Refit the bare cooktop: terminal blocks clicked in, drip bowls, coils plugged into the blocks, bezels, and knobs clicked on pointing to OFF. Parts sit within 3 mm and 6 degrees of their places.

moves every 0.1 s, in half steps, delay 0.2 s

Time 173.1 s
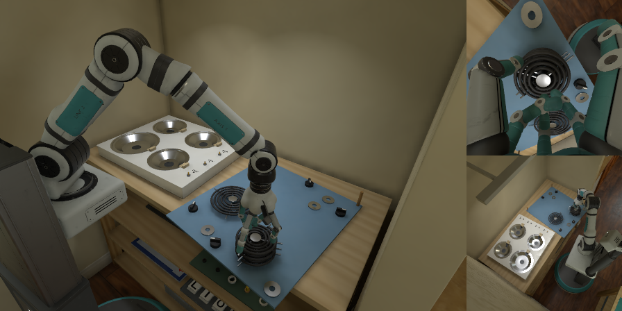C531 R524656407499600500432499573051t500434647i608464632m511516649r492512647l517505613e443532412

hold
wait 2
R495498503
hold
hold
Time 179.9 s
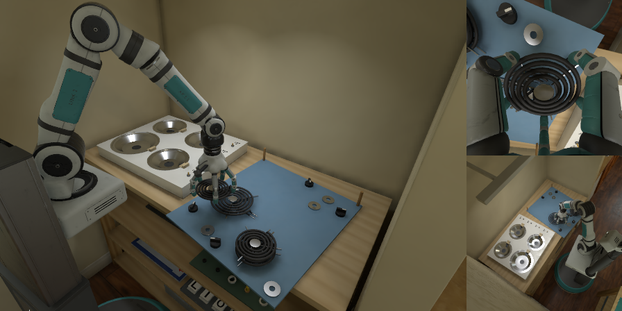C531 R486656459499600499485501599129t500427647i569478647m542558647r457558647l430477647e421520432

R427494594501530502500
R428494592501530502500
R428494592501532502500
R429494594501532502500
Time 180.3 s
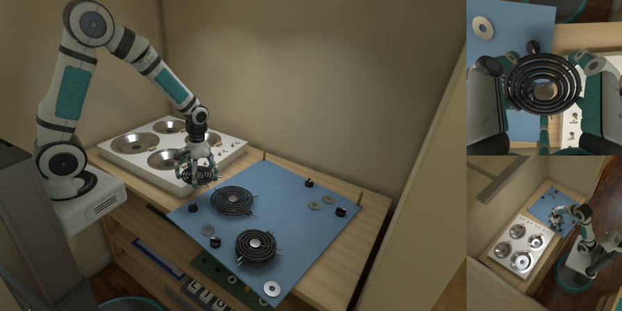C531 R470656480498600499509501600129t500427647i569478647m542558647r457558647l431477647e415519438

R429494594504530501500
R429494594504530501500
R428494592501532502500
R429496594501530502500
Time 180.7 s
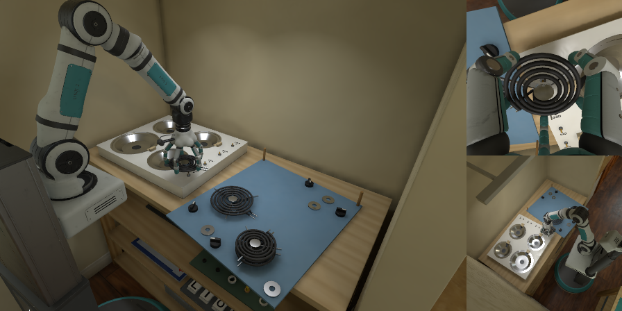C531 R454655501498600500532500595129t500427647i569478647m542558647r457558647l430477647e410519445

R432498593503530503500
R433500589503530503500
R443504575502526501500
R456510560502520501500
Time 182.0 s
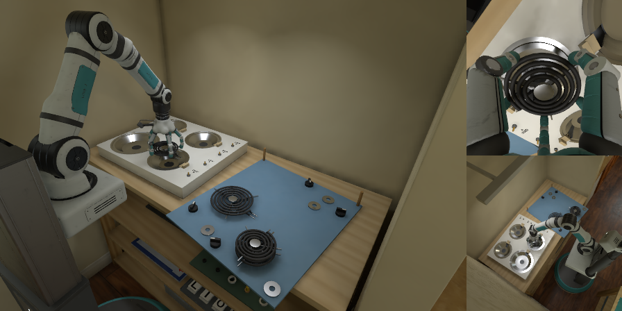C531 R427659536496600503566500575129t500427647i569477647m542558647r458558647l430478647e404527464

R504496495
hold
hold
hold
hold
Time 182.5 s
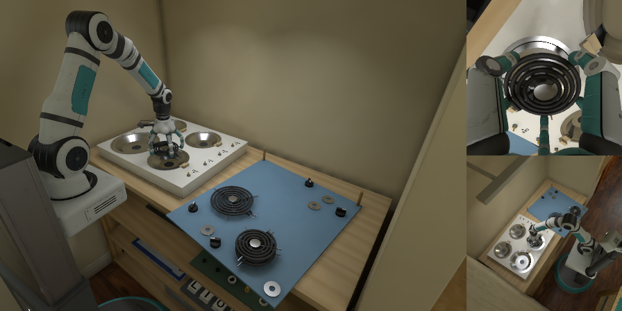C531 R428659535496600503566500575129t500427647i569477647m542558647r458558647l431478647e404527464

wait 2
Rt500523500l536511498
hold
R501500496
R501514496
R501530496500502500500
R499536498
R499532496
R501522496
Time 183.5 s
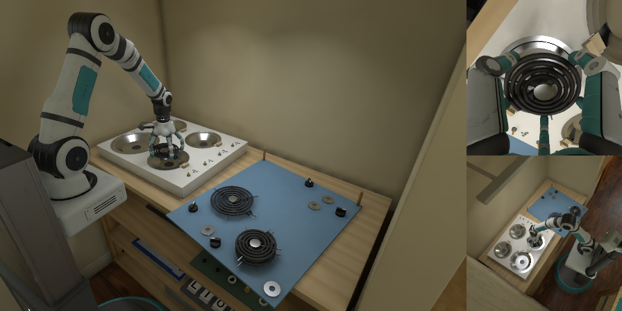C531 R428663535496600503567500575129t500427647i569477647m542558647r458558647l431477647e405528466

R501514496
hold
hold
R501496496
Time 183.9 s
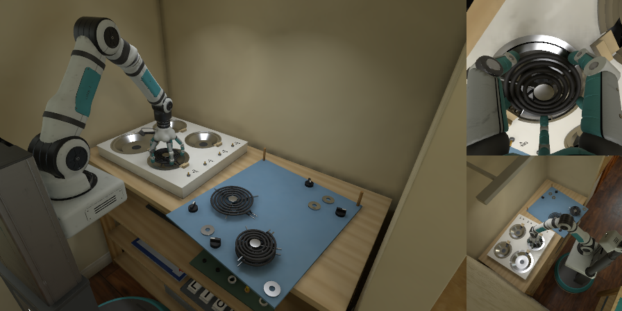C531 R428669535496600503567501574129t500426647i569477647m542558647r458558647l431477647e406531469

hold
R504496495
R504496493501502498500
R506498493
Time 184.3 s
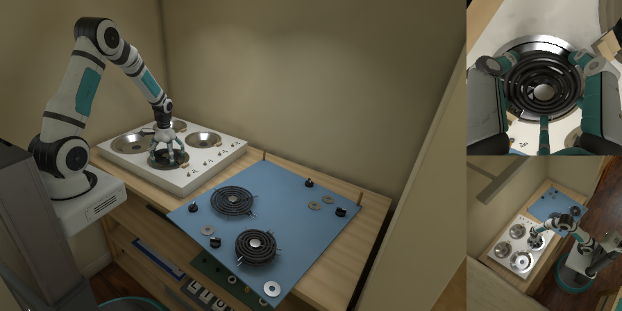C531 R428669535496600503567500574129t500426647i569477647m542558647r458558647l431477647e406531469

R506498493
R508496494
R509496492
R507498491499500498500
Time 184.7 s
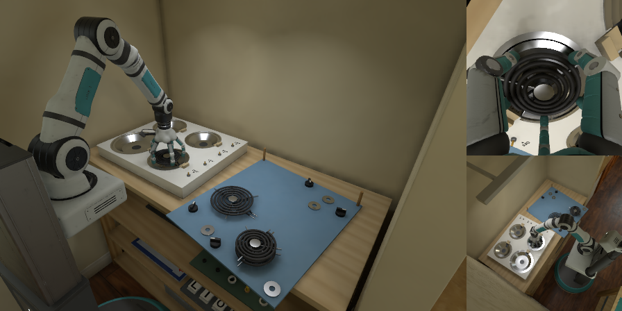C531 R429669534497600503567500574129t500426647i569477647m542558647r458558647l431477647e406531469

R506500493
R504500495499500498500
R503500497497500497500
R501500496497500497500
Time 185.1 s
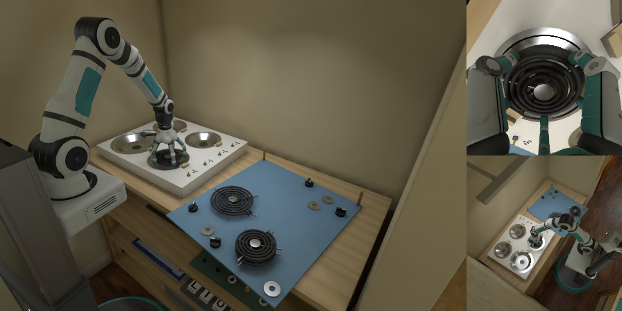C531 R430670533498600502567500574129t500426647i569477647m542558647r458558647l431477647e407531468

R501500498499500498500l536510498
hold
hold
Rt500522500i466511498m479472498r520472498l534510498
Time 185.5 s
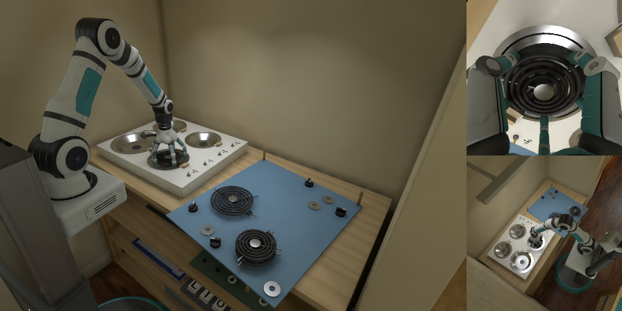C531 R431671533500600500567500574128t500426647i569477647m542558647r458558647l431477647e406531469

R501498496t500511501i484505501m490486501r510486501l517505501
Rt500499500i500500501m500500501r500500501l500500501
Ri501500500m501500500r500501500l499500500
Rm501500500
Rt500499500i500500499r500500499l500499500
Ri501500500m500501500r499501500l499499500
Rt500495500i504498500m502504500r497504500l495498500
Rt500494500i507498500m504507500r495506500l494498500
Rt500496500i504499500m503505500r497504500l496499500
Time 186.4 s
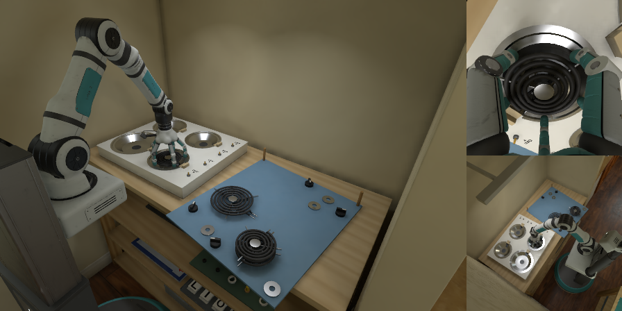C531 R431671533500600500567499574135t500423647i572476646m544560647r456561647l428476647e406531469

hold
hold
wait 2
R501482496t500499500i502499500m501501500r499501500l498500500
R504466493t500495500i505498500m503504500r497504500l495499500
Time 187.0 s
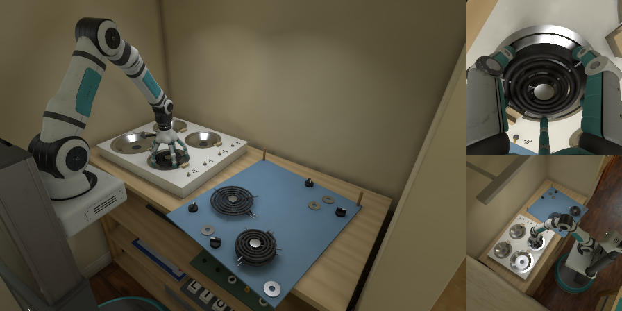C531 R431671533500600500567500574146t500418647i577475646m547565647r452565647l423475647e406531469

R517458476t500492500i508497500m505507500r495507500l492498500
R534458454500502500500
R555468426500504500500
R568480407500504500500
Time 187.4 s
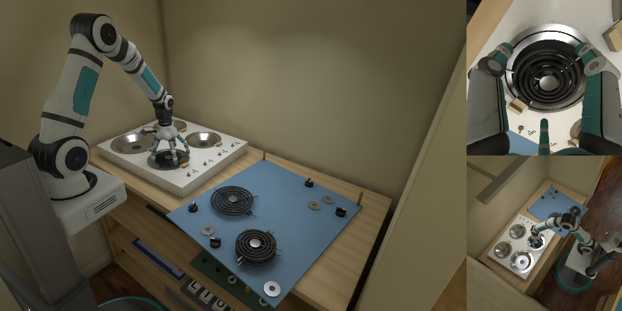C531 R433664530500600501568499574158t500412647i584473646m552571647r448571647l416473647e406528465

R575492399500504500500
R575498399500504500500
R575500399498506499500
R577500397498506499500
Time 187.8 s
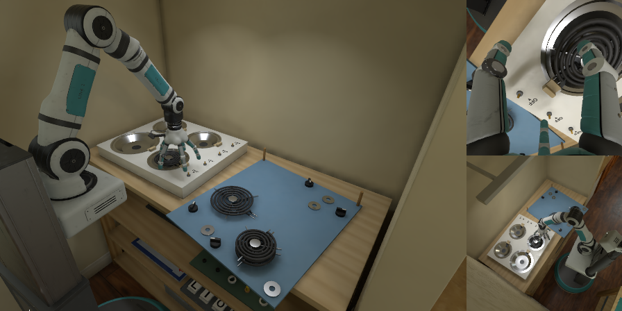C531 R448660510500600501570499572158t500410647i586472646m553573647r447573647l415472647e409523454

R577500397
R577500397499504498500
R576500397499506498500
R576502397498506499500
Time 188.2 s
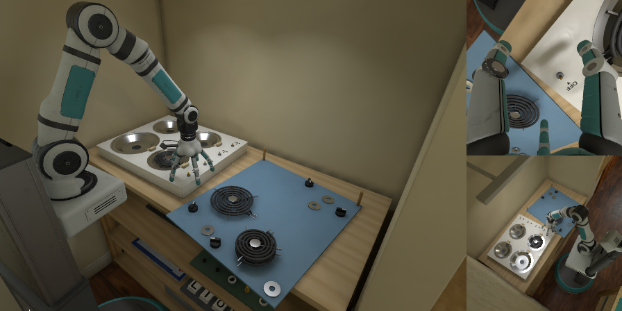C531 R465661488500600501572500569158t500410647i586472646m553573647r447573647l415472647e415521444

R577502397498504499500
R577500397498504499500
R577500397498504499500
R577500399499506498500
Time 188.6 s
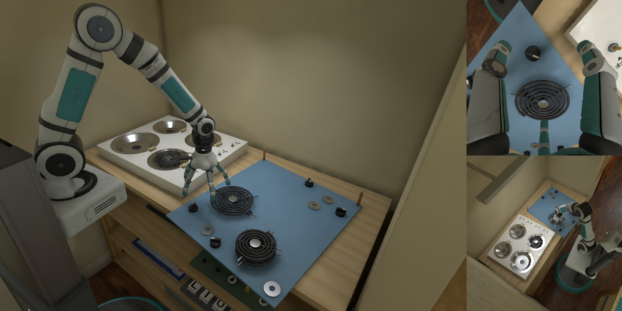C531 R481661466500600501575500566158t500410647i586472646m553573647r447573647l415472647e422521436

R575502399
R577502397498504499500
R577500397498506499500
R575500399
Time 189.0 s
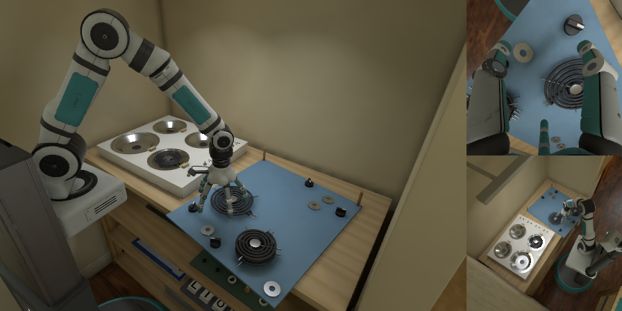C531 R498661444500600501577500564158t500410647i586472646m553573647r447573647l415472647e430523428

R574500401501504498500
R571500406500506500500
R561500420498504499500
R548500435499502498500
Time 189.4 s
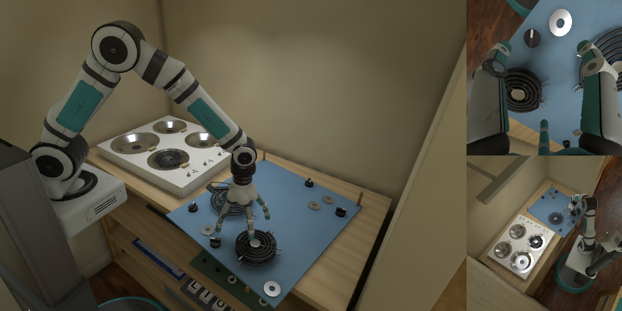C531 R514662422500600501580500561158t500410647i586472646m553573647r447573647l415472647e439529419

R532500455499502498500
R516498473
R505498489
hold
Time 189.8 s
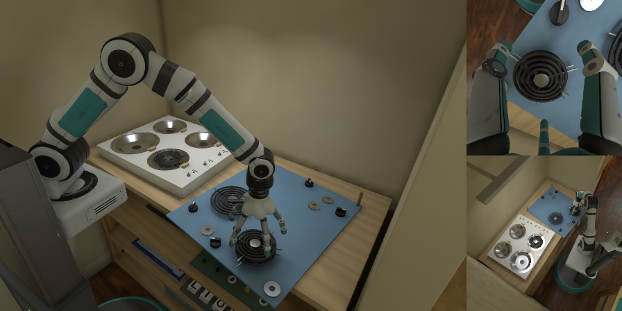C531 R524662409500600501581500559158t500410647i586472646m553573647r447573647l415472647e446534413

R498498499
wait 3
R497498503
R494498505
hold
hold
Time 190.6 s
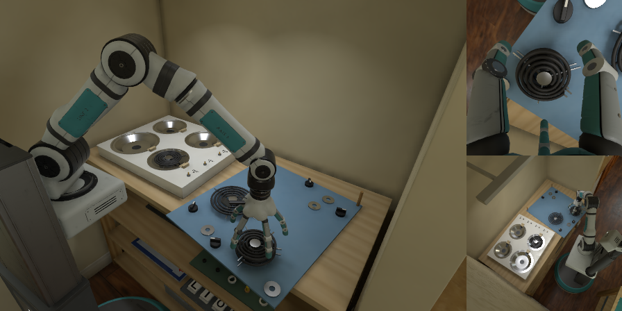C531 R525662408500600500581500559158t500410647i586472646m553573647r447573647l415472647e446535413

R498514499
R498532499
R498540499
R498538501
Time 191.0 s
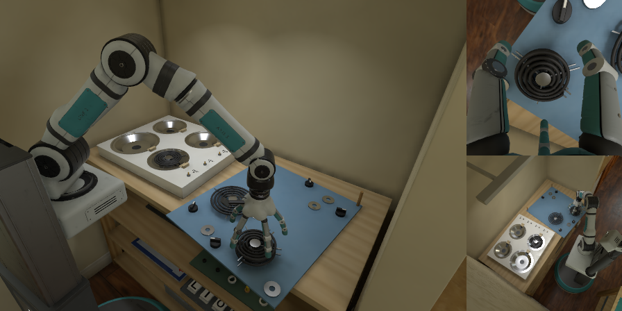C531 R524663408500600500581500559158t500410647i586472646m553573647r447573647l415472647e446535413

R496530501
R498518499
R498508499
hold
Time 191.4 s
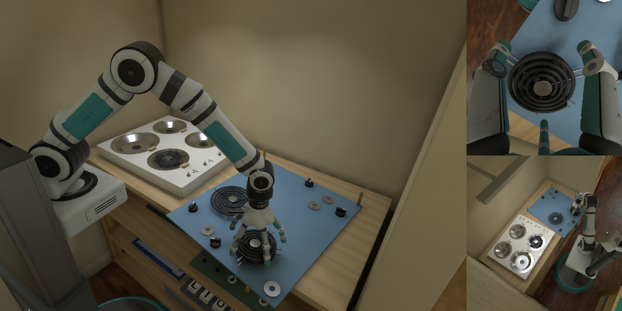C531 R524672409500600500581500559158t500410647i586472646m553573647r447573647l415472647e450539413

hold
Rt500502500i498501500m499499500r501499500l501500500
Rt500505500i495502500m497496500r503496500l505501500
R496500499i495502500
R496502499t500504500i495502500m498497500r503496500l504501500
Rt500503500i495502500m498497500r503496500l504501500
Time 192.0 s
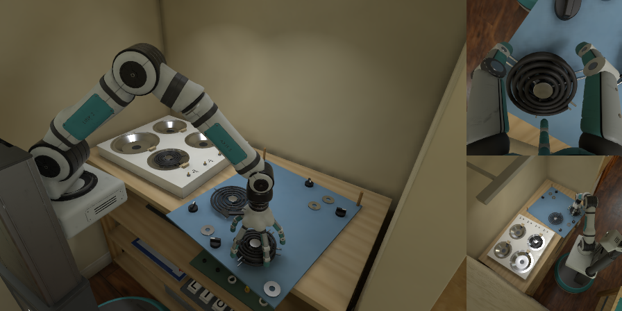C531 R524673409500600500581500559157t500414647i582473647m551570647r449570647l418473647e451540413

R498500501t500503500i495501500m498497500l504501500
R498500501t500502500i496501500m498497500r502497500l504501500
R498500499t500503500i496501500m498497500r502497500l503501500
R498500499t500503500i496502500r502497500l503501500
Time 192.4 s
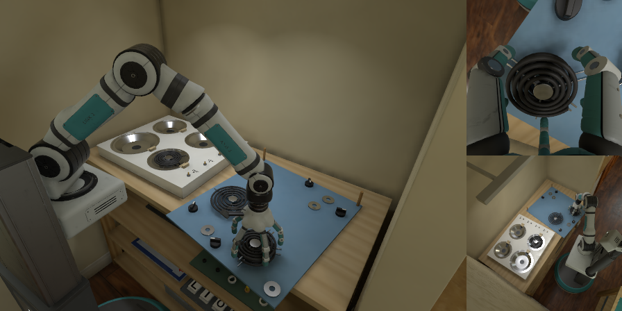C531 R524674409500600500581500559147t500418647i575475647m548566647r453565647l423475647e451540413

R498500499t500503500i496502500m498497500r502497500l503501500
R498500499t500503500i496502500r502497500l503501500
R498500499t500503500i496501500m498498500r502497500l503501500
Rt500503500i500499500m498497500r502497500l503501500
